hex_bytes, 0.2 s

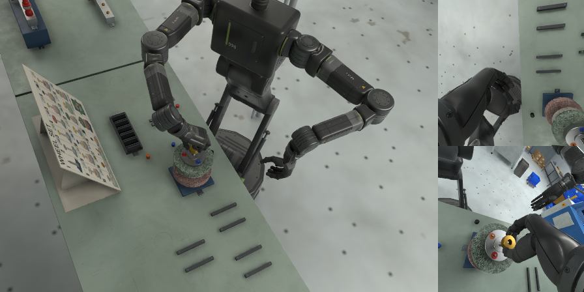R 50 1225 825, -1 100 0, 99 1 14, 28, tips 15 24 124, 23 65 126, 6 68 126, -10 43 56, -22 42 51. L 315 1247 769, -68 66 32, -56 -75 34, 40, tips 15 -19 124, 21 -74 125, 4 -75 125, -12 -75 122, -28 -77 109. Base. Camera 2294, 9 82 56, 99 -11 0

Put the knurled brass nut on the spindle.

80D80480C8007F5800DD7800800800800800800800800800800800800800800800800800800800800800953800800800800800800800800800800800800800800800800800800
